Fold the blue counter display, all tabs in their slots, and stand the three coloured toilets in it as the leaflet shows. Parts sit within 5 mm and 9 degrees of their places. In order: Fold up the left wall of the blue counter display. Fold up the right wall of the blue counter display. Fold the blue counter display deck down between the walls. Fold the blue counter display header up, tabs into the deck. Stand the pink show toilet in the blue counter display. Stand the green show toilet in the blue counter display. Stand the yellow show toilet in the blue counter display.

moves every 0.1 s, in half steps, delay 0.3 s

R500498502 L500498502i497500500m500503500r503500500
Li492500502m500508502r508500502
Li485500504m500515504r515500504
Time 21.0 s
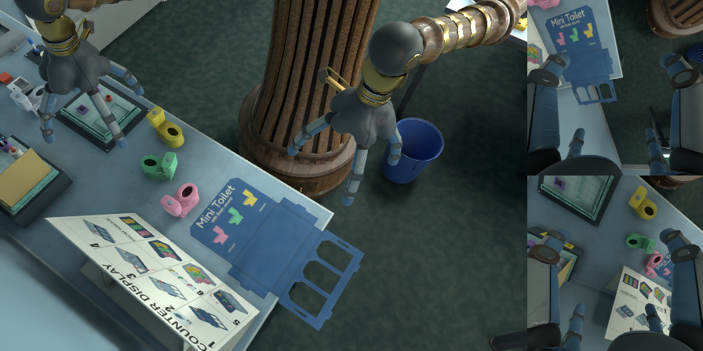C562 R411682391499600491565493425195t500390679i609500679m500609679r391500679e477639475 L548683365491599492504509600195t500610679i610500679m500390679r390500679e637631433

Li485500504m500515504r515500504
Li485500503m500515503r515500503
Li484500503m500516503r516500503
Li484500502m500516502r516500502
Li486500502m500514502r514500502
Li487500501m500513501r513500501
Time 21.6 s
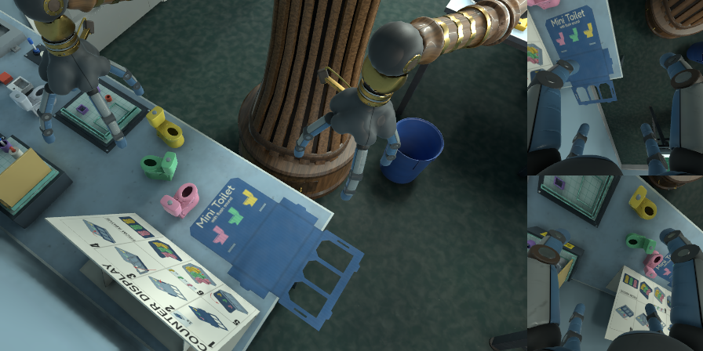C562 R411682391499600491565493425195t500390679i609500679m500609679r391500679e477639475 L548683365491599492504509600181t500610679i591500683m500409683r409500683e637631433

Li488500501m500512501r512500501
Li489500501m500511501r511500501
Li490500501m500510501r510500501
Li490500501m500510501r510500501
Li489500500m500511500r511500500
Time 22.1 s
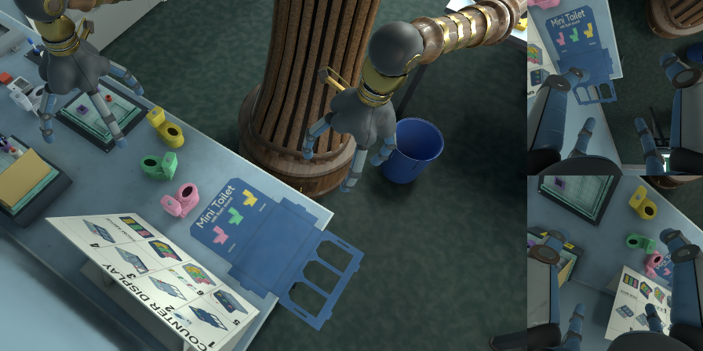C562 R411682391499600491565493425195t500390679i609500679m500609679r391500679e477639475 L548683365491599492504509600160t500610679i570500686m500430686r430500686e637631433

Li489500500m500511500r511500500
L501498504i489500500m500511500r511500500
L501498506i490500500m500511500r511500500
Li489500499m500511499r511500499
Li489500499m500511499r511500499
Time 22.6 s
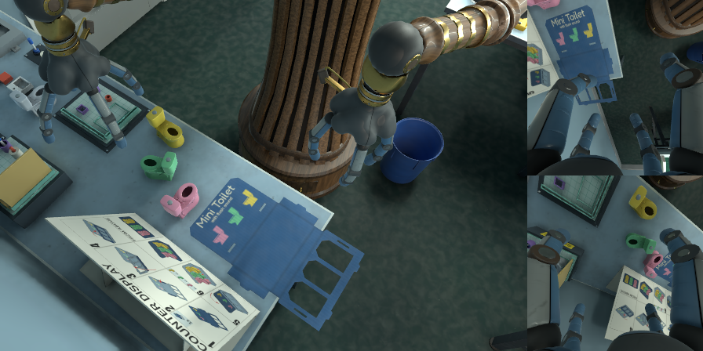C562 R411682391499600491565493425195t500390679i609500679m500609679r391500679e477639475 L548683365491599492504509600144t500610679i553500686m500447686r447500686e637631433

Li489500498m500512498r512500498
Li489500498m500511498r511500498
Ri499500499m500499499r501500499 Li489500498m500511498r511500498
Ri485500505m500485505r515500505 Li490500498m500511498r511500498
Li490500498m500510498r510500498
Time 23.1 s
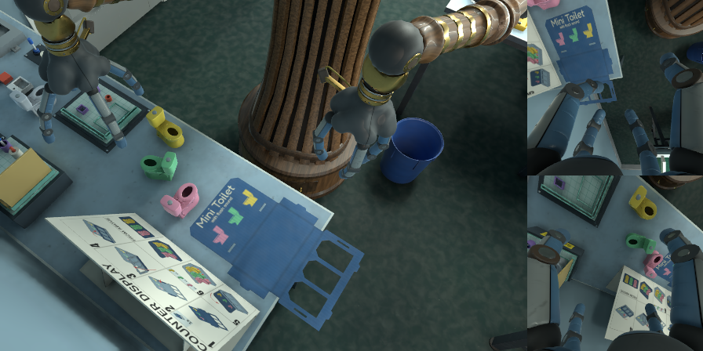C562 R411682391499600491565493425195t500390679i609500679m500609679r391500679e477639475 L548683365491599492504509600129t500610679i539500685m500461685r461500685e637631433

Ri485500504m500485504r515500504 Li490500497m500511497r511500497
Ri484500503m500484503r516500503 Li490500497m500511496r511500496
Ri484500503m500484503r516500503 Li490500497m500510497r510500497
Ri484500502m500484502r516500502 Li492500498m500507498r507500498
Ri484500501m500484501r516500501
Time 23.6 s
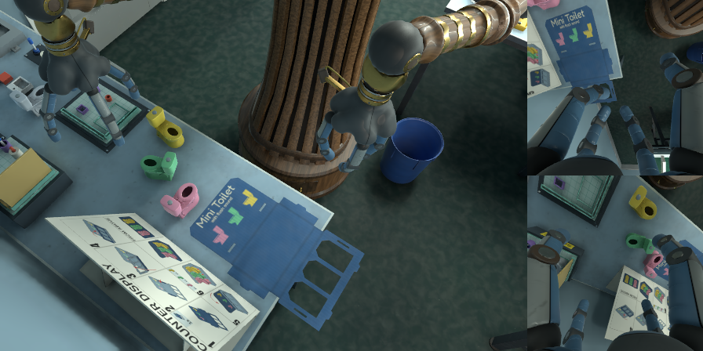C562 R411682391499600491565493425181t500390679i592500684m500592684r408500684e477639475 L548683365491599492504509600112t500610679i523500681m500479681r479500681e637631433

Ri484500501m500484501r516500501
Ri487500501m500487501r513500501
Ri488500501m500488501r512500501
Ri488500500m500488500r512500500
Ri488500500m500488500r512500500
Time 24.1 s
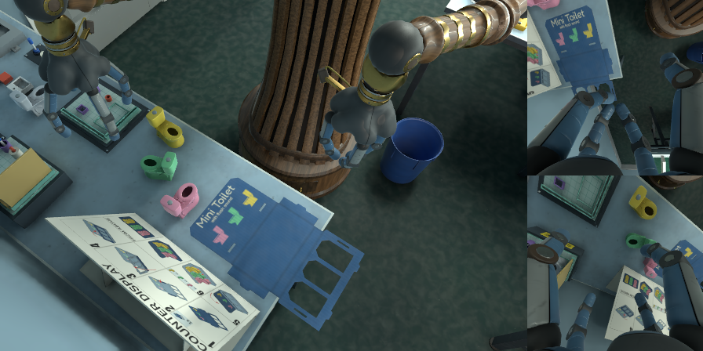C562 R411682391499600491565493425158t500390679i568500686m500568686r432500686e477639475 L548683365491599492504509600105t500610679i515500679m500485679r485500679e637631433

Ri488500499m500488499r512500499
Ri489500499m500489499r511500499
R501498504i489500499m500489499r511500499
R501496506i490500499m500490499r510500499
Ri490500499m500490499r510500499
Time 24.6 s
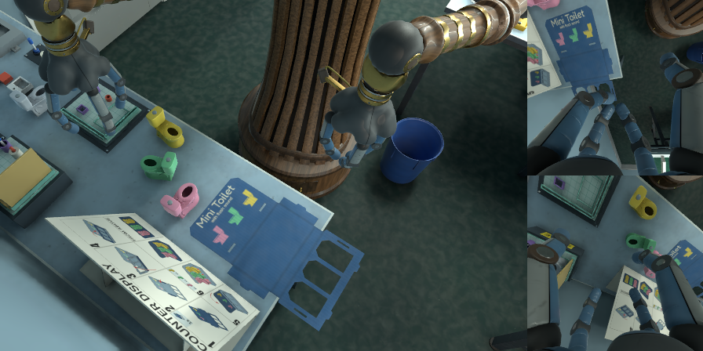C562 R411682391499600491565493425141t500390679i551500686m500551686r449500686e477639475 L548683365491599492504509600105t500610679i515500679m500485679r485500679e637631433

Ri490500499m500490499r510500499
R500500502i490500499m500490499r510500499
Ri490500498m500490498r510500498 L500498502
R519494483i489500497m500489497r511500497 L486490495497508505500
R548488451i489500497m500489497r511500497 L466478486492522510500
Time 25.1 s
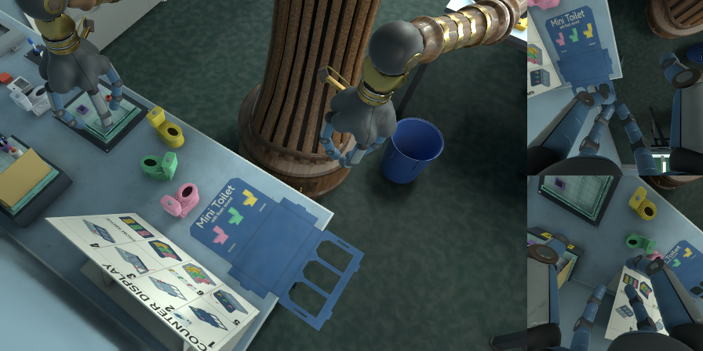C562 R411682392499600491565493425126t500390679i536500685m500536685r464500685e477639475 L548683365491599492504509600105t500610679i515500679m500485679r485500679e637631433

R567482430i490500497m500490497r510500497 L454470480489530515500
R573480427498498499500i490500497m500490497r510500497 L452470479488530517500
R571476429494498493500i491500497m500491497r509500497 L452470481488530517500
R570474433493496489500 L453468485488532517500
R569468436490494486500 L454466487488532517500e503482479
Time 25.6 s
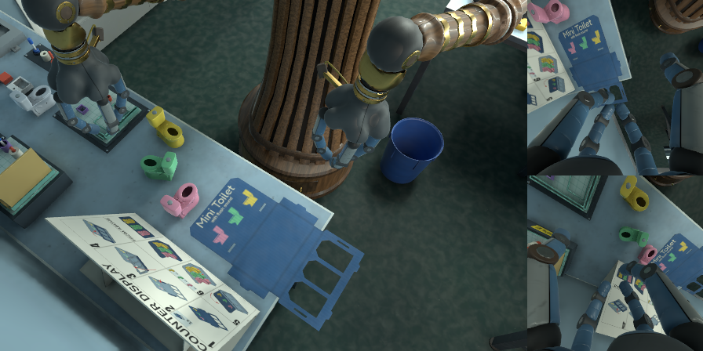C562 R423679378500600490566493425111t500390679i521500681m500521681r479500681e480635469 L539677361479597488522517596105t500610679i515500679m500485679r485500679e636629429

R569466438490494484500 L454466489486530518500
R567464438489492482500e516466457 L456464490486530518500
R567464438487492481500 L459464491486530518500
R567464438485492479500 L461464491483528516500
R563464439485492479500 L464464494481528517500
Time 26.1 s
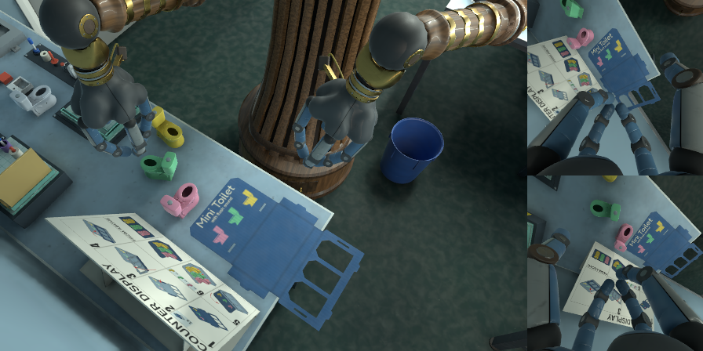C562 R443671359513598483568479429105t500390679i515500679m500515679r485500679e485628459 L525668356461591486546532583105t500610679i515500679m500485679r485500679e637625425

R561462440485492479500 L465462498481528517500
R562462442485492479500 L467462498479526515500
R562464444485492479500 L468462497477526516500
R560464442483492480500 L471464501477524516500e508494498
R558466443483492480500 L474466502477524516500
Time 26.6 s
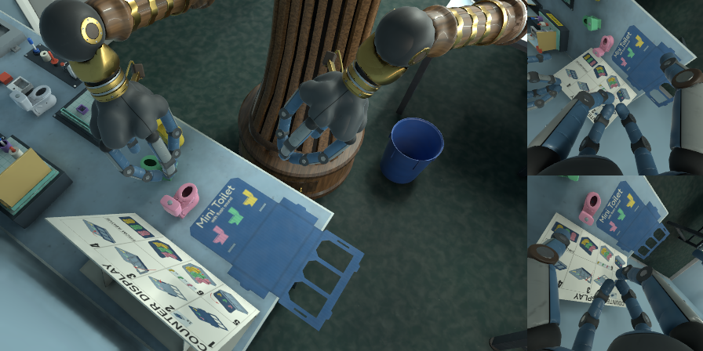C562 R460662342531591474567459438105t500390679i515500679m500515679r485500679e488620450 L515659354446582484558550564105t500610679i515500679m500485679r485500679e638624424

R556466443483494480500e508462467 L476466502477524516500
R557466445483494480500 L476468502477524516500
R559468445483494481500 L478468503477526516500
R554470444483494481500 L480470503477526516500
R552468444481494480500 L482472502477524516500
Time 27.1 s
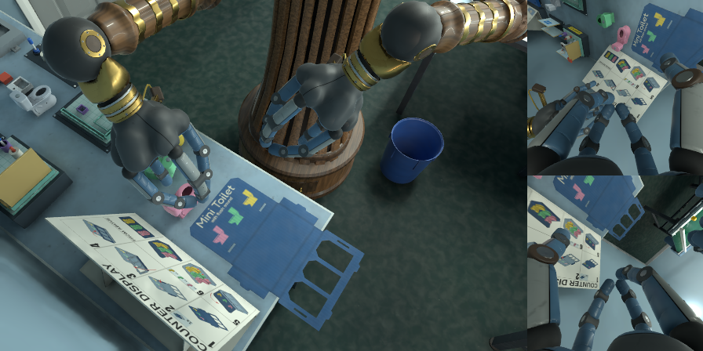C562 R478653325550579464561439450105t500390679i515500679m500515679r485500679e490612442 L507649353431570482562570536105t500610679i515500679m500485679r485500679e640623424

R551470446481496480500 L486480503484518512500
R551472446483496481500 L493490506
R536478462486496487500 L497496505499500502500
R514488488492500494500
hold
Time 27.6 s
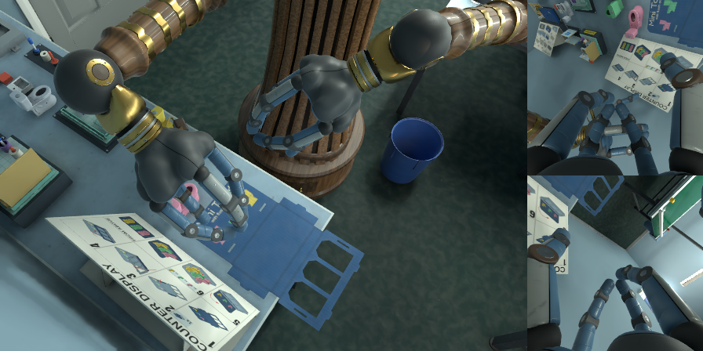C562 R495644308565562457551422464105t500390679i515500679m500515679r485500679e489601434 L503642353420558486557582510105t500610679i515500679m500485679r485500679e641623425

R498498507
hold
hold
hold
R497498505 L497498503
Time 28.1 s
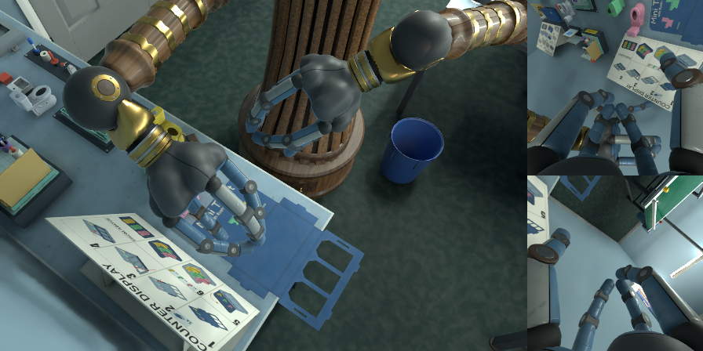C562 R498642304568558455548418468105t500390679i515500679m500515679r485500679e489600434 L503642353419557486556582510105t500610679i515500679m500485679r485500679e641624425

R495498505
L497498505
hold
hold
hold
R499502504 L499504504
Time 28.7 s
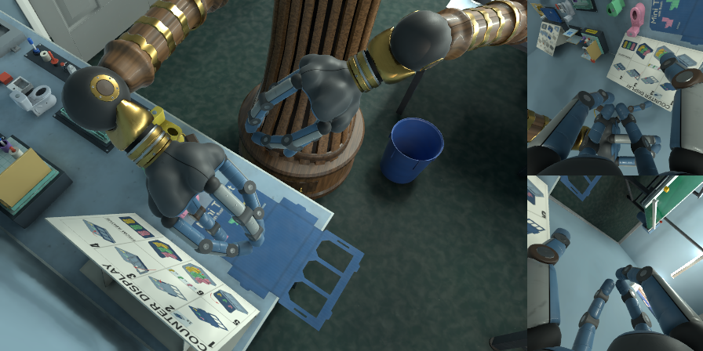C562 R498642304568557455548418468105t500390679i515500679m500515679r485500679e489600434 L502642353419557486556582510105t500610679i515500679m500485679r485500679e641624425

R499510504e491496490 L499512504e498506492
R499518504e491508490 L499520502e498516490
R501528504e490518492 L499526502e496526491
R499534504e488524493 L499534502e494532493
R497542505e488526493 L499542502e495538495
R497548505e486528493 L499548504e493542498
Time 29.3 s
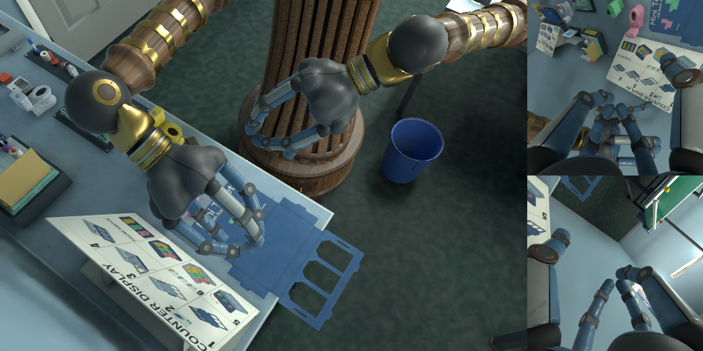C562 R498647304568557455548418468105t500390679i515500679m500515679r485500679e489603434 L502647353419557486556582510105t500610679i515500679m500485679r485500679e641627425

R499544506e486530493 L499546504e495540497
R499538506e488528495 L499538504e495536495
R499532504e490524492 L499532504e496534493
R499532504e490524492 L499534502e496534493
R499536504e488526493 L499538502e494536493
